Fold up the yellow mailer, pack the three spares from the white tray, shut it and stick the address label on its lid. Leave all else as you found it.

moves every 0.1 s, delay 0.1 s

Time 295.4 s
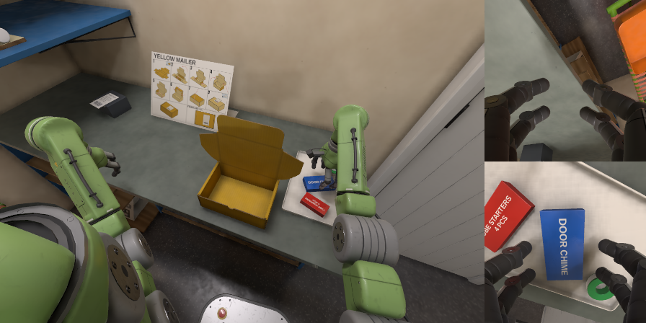C550 R575648358500600500493500600075t519455647i518545646m482545647r482455647e563603284 L386634348479594528420500441036t518526646i518474646m482474646r482526647e438616278 E514550

R501516498
R501518498
R501514499
R501514499
R500513499
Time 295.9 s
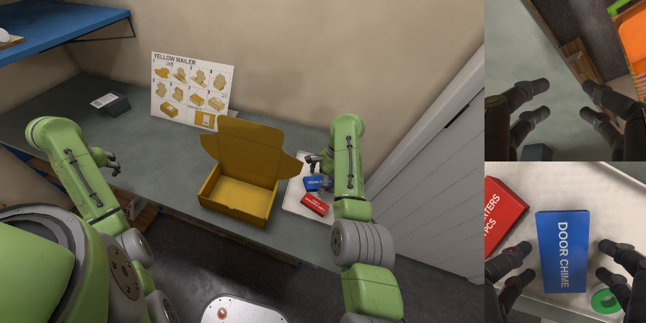C550 R575657358500600500493500600075t519455647i518545646m482545647r482455647e562608283 L386634348479594528420500441036t518526646i518474646m482474646r482526647e438616278 E514550

R500508499
hold
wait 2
Rt500505500i500495500m500495500r500505500
hold
Rt500505500i500495500m500495500r500505500
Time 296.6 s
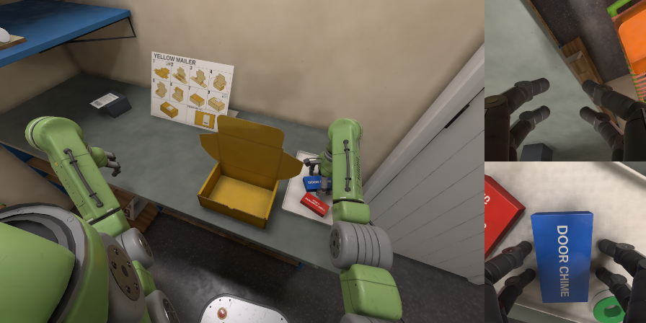C550 R575659358500600500493500600070t519458647i518543646m482543647r482457647e562609283 L386634348479594528420500441036t518526646i518474646m482474646r482526647e438616278 E514550

Rt500505500i500495500m500495500r500505500
Rt500505500i500495500m500495500r500505500
Rt500505500i500495500m500495500r500505500
Rt500505500i500495500m500495500r500505500
Rt500501500i500495500m500495500r500505500
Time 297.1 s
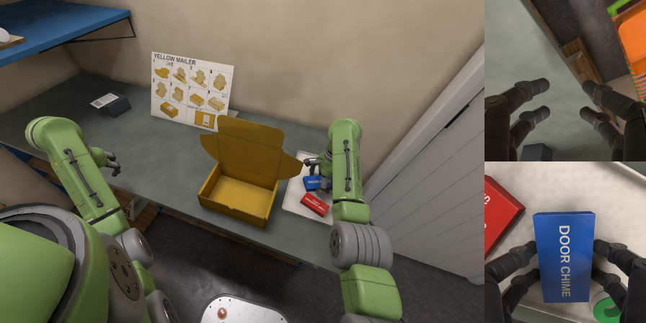C550 R575659358500600500493500600054t519466646i518535646m482535646r482465647e562609283 L386634348479594528420500441036t518526646i518474646m482474646r482526647e438616278 E514550

Rt500503499
Rt500510498i500486497m500486497r500514497
Rt500518496i500477494m500476494r500524494
Rt500519496i500474493m500474493r500526493
Rt500518495
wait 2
R500482499
R499466496500498500500
R494461486502492498500
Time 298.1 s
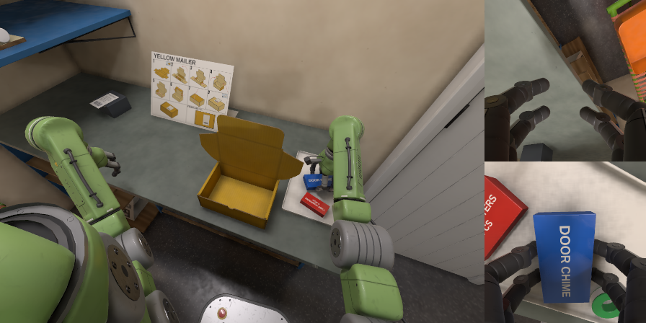C550 R575652357500600500491500600052t519466646i518535646m482534646r482466646e562606282 L386634348479594528420500441036t518526646i518474646m482474646r482526647e438616278 E514550

R489465474503485497500
R484473465504479495500e488499465
R480481459504475494500
R479486456504473494500
R479487456504473494500e489514456
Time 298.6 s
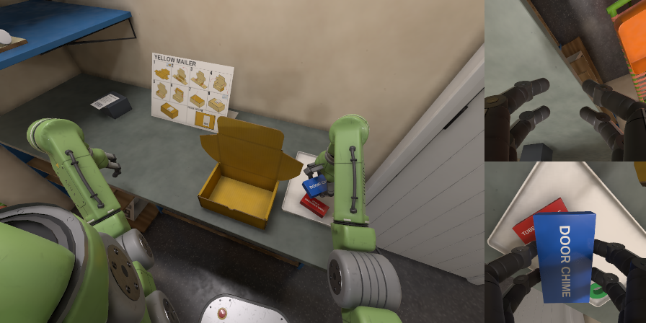C550 R566640340508599511454494589052t519466646i518535646m482534646r482466646e556609262 L386635348479594528420500441036t518526646i518474646m482474646r482526647e439617278 E514550

R477486458505473494500
R473487462506473494500
R464488471504475495500e492511471 Le500499500
R455491482501477496500
R449495499498483498500
